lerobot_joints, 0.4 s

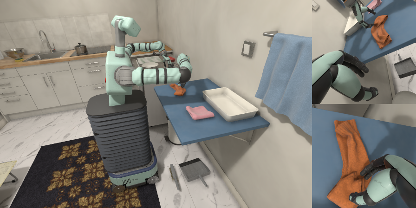R joints 92 35 -70 90 118 -106 65, 482 -24 909, -40 -36 -84, 63 56 -54, 41, tips 13 14 105, 17 66 105, 4 68 106. L joints 46 90 -30 109 134 -69 -16, 475 303 962, 2 -3 -100, -47 88 -3, 34, tips 13 -16 104, 18 -63 105, 3 -63 106. Torso joints 193. Base. Camera 69 -1074 1436, 17 84 -52, 97 -23 -7
{"right_j1.pos": 92.3, "right_j2.pos": 35.4, "right_j3.pos": -69.9, "right_j4.pos": 90.2, "right_j5.pos": 117.9, "right_j6.pos": -105.6, "right_j7.pos": 65.0, "right_grip.pos": 50, "right_thumb_x.pos": 12.7, "right_thumb_y.pos": 13.7, "right_thumb_z.pos": 104.6, "right_index_x.pos": 17.2, "right_index_y.pos": 66.1, "right_index_z.pos": 105.2, "right_middle_x.pos": 3.7, "right_middle_y.pos": 67.6, "right_middle_z.pos": 105.7, "left_j1.pos": 46.3, "left_j2.pos": 90.4, "left_j3.pos": -30.3, "left_j4.pos": 109.4, "left_j5.pos": 133.6, "left_j6.pos": -68.7, "left_j7.pos": -16.3, "left_grip.pos": 42, "left_thumb_x.pos": 13.0, "left_thumb_y.pos": -16.0, "left_thumb_z.pos": 104.2, "left_index_x.pos": 17.7, "left_index_y.pos": -62.7, "left_index_z.pos": 105.5, "left_middle_x.pos": 3.5, "left_middle_y.pos": -62.9, "left_middle_z.pos": 105.5, "t1.pos": 193.1, "forward.pos": 0.0, "left.pos": 0.0, "turn_left.pos": 0.0}

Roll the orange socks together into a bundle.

{"right_j1.pos": 75.0, "right_j2.pos": 51.8, "right_j3.pos": -58.3, "right_j4.pos": 122.8, "right_j5.pos": 86.2, "right_j6.pos": -87.8, "right_j7.pos": 69.6, "right_grip.pos": 48, "right_thumb_x.pos": 12.7, "right_thumb_y.pos": 13.8, "right_thumb_z.pos": 104.6, "right_index_x.pos": 17.3, "right_index_y.pos": 64.9, "right_index_z.pos": 105.2, "right_middle_x.pos": 3.7, "right_middle_y.pos": 65.3, "right_middle_z.pos": 105.4, "left_j1.pos": 46.2, "left_j2.pos": 90.1, "left_j3.pos": -30.4, "left_j4.pos": 109.1, "left_j5.pos": 133.4, "left_j6.pos": -68.7, "left_j7.pos": -16.6, "left_grip.pos": 42, "left_thumb_x.pos": 13.0, "left_thumb_y.pos": -15.5, "left_thumb_z.pos": 104.5, "left_index_x.pos": 17.7, "left_index_y.pos": -62.7, "left_index_z.pos": 105.5, "left_middle_x.pos": 3.5, "left_middle_y.pos": -63.0, "left_middle_z.pos": 104.9, "t1.pos": 194.2, "forward.pos": -0.1, "left.pos": -0.1, "turn_left.pos": 0.0}
